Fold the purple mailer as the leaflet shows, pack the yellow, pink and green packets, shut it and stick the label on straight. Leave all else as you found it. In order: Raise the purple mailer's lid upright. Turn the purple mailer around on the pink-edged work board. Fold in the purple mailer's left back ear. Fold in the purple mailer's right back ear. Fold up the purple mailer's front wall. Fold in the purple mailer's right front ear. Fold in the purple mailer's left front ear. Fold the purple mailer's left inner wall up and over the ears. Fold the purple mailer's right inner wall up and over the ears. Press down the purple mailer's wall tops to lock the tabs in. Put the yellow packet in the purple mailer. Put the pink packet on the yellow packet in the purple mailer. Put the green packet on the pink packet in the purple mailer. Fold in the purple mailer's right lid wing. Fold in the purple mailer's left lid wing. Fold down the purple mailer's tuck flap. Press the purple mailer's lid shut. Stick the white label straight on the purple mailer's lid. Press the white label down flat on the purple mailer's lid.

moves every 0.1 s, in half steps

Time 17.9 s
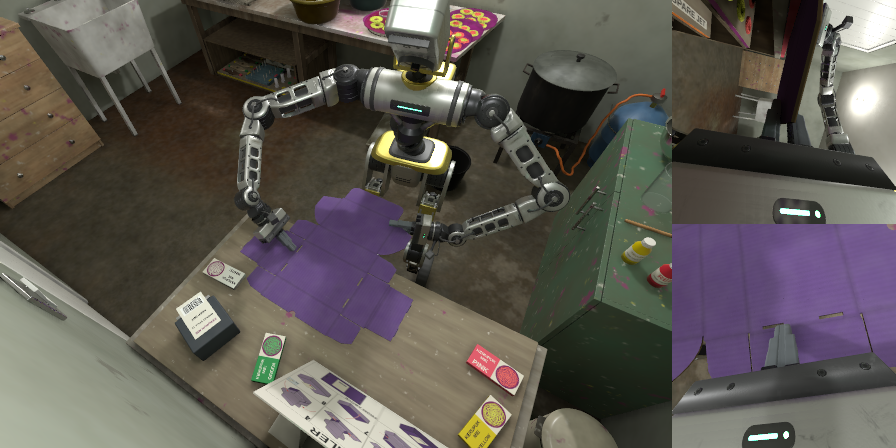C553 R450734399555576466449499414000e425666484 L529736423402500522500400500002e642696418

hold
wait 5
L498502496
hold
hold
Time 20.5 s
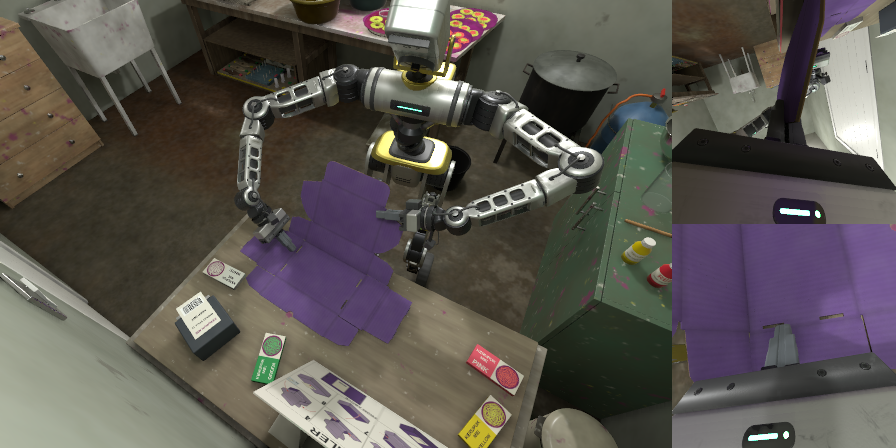C553 R450734399555576466448499414000e425666484 L515692399413531539451456425002e626646392

L448470426537498478500
L453482433530498483500
L456490440524496486500
L461498447519496488500
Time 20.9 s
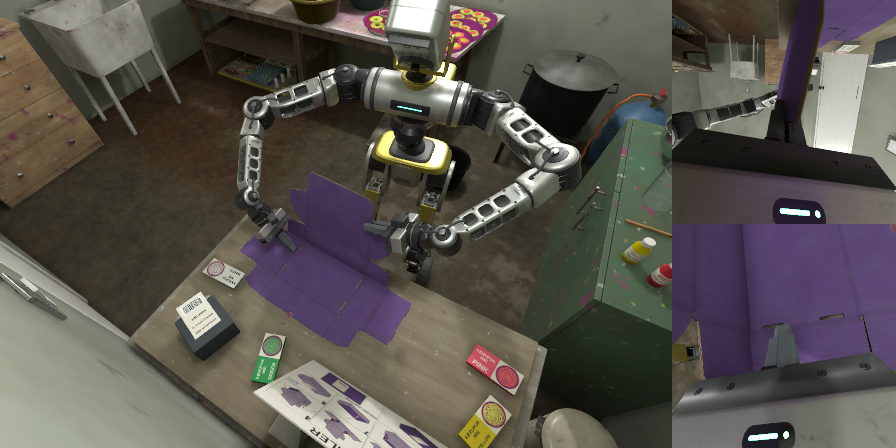C553 R450734399555576466448499414000e425666484 L506687385419533547446485417002e610640389

L464504454514498492500
L471508462508496494500
L476512469505496496500
L482514477502496499500
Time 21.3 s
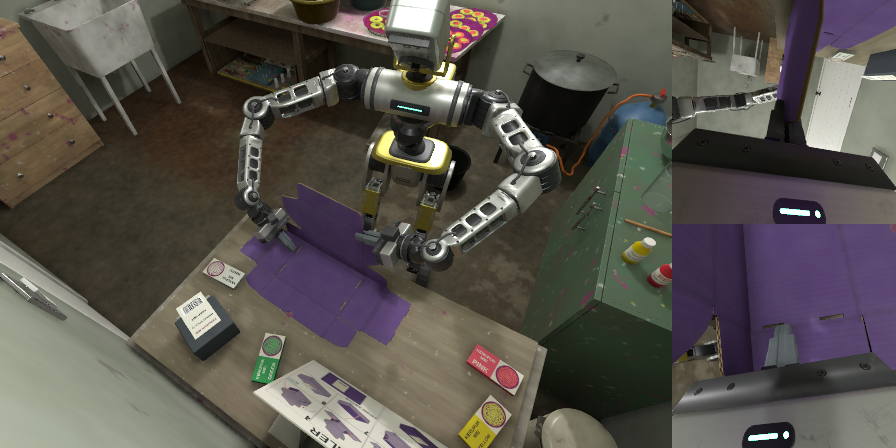C553 R450734399555576466448499414000e425666484 L501686378421534551445497417003e599642388

L484514483500496500500
L490512491500496500500
L494510496502496499500
L502508510
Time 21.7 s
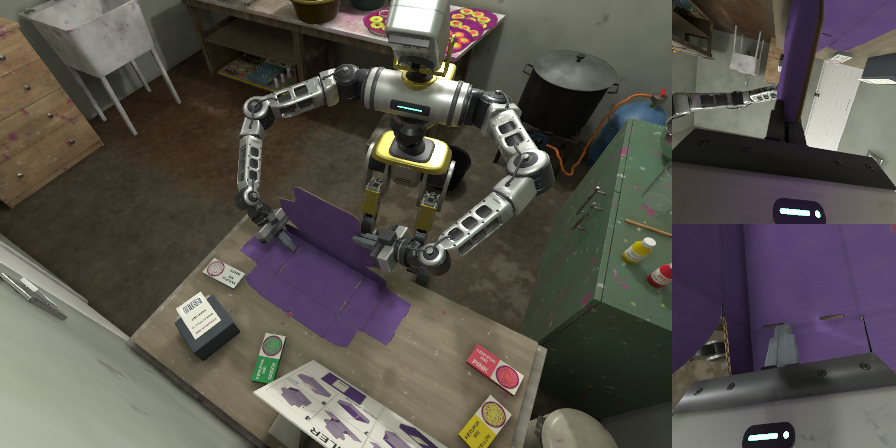C553 R450734399555576466448499414000e425666484 L500686376421534552445500416002e597643387

L511504521
L514504529495498504500
L513504527
L509504522498498501500
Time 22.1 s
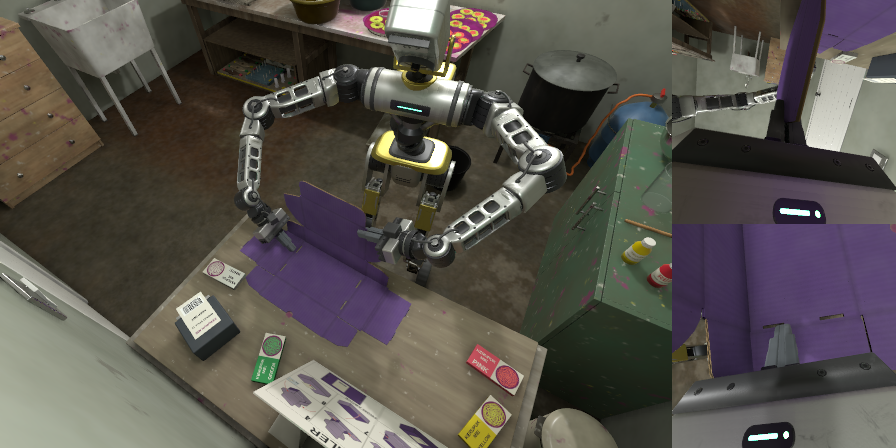C553 R450734399555576466448499414000e425666484 L503686382421534551446498416002e604641388

L507504517
L504506509500500500500
hold
hold
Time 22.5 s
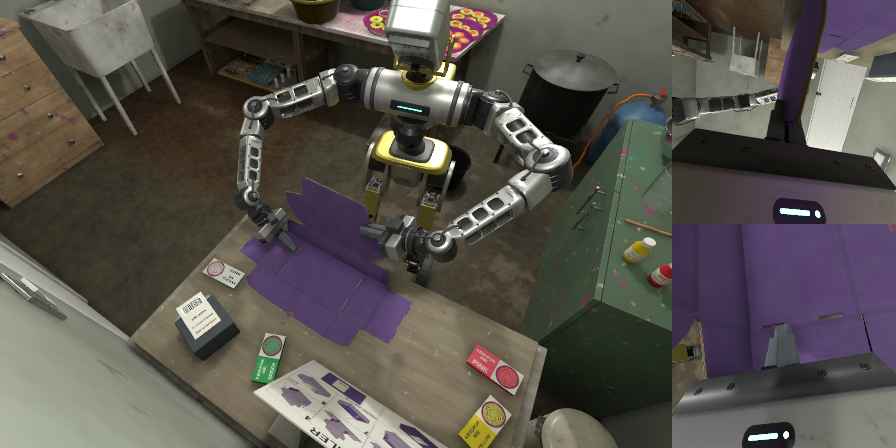C553 R450734399555576466449499414000e425666484 L504686384420534550446496416002e606640388

R500508504
R493482509
R480448515503500501534e491466519
R466410516503500503500 Le496494502
